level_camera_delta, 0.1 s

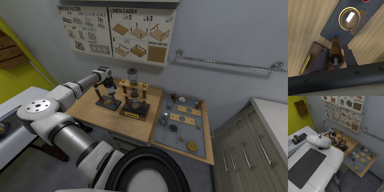R -243 554 508, -1 100 0, -45 -1 90, 34. Base. Head 4 47. Camera 673, 0 73 68, 100 0 0

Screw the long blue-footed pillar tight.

R500500500500470499496 B500500500 E500500
